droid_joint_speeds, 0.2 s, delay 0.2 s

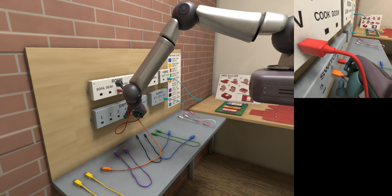R joints -15 74 20 73 91 -64 8, 666 134 981, 59 -1 -81, -1 -100 0, 18, tips 17 25 106, 17 71 107, 7 43 73, -10 40 65, -22 39 59. Torso joints 908. Base. Camera 78 723 1278, 61 -76 -24, -78 -62 -4

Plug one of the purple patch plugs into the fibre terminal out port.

[-0.05, -0.43, 0.07, 0.80, 0.00, -0.10, 0.46, 0.82, 0.000, 0.000, 0.000, 0.000, 0.000, 0.000, 0.000, 0.000, 0.000, 0.000, 0.000, 0.000, 0.000, 0.000, 0.000, 0.000, -0.002, 0.000, 0.00]
